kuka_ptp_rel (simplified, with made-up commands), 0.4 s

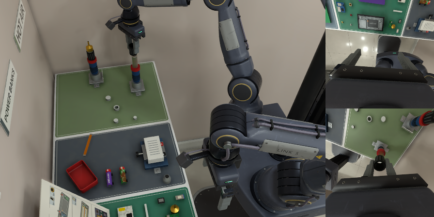R joints 34 18 11 72 -22 83 -52, 431 -483 229, 0 1 -100, 49 -87 -1, 31. L joints -19 -4 2 95 -19 96 20, 331 216 336, 0 0 -100, 0 -100 0, 110. Torso joints 509. Base. Camera 538 574 1059, -14 -65 -75, -98 21 0

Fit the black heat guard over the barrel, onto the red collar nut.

R: PTP_REL {A1 0.92, A2 0.19, A3 -0.42, A4 -0.08, A5 0.27, A6 -0.54, A7 -1.23}
R: GRIP(27.3)
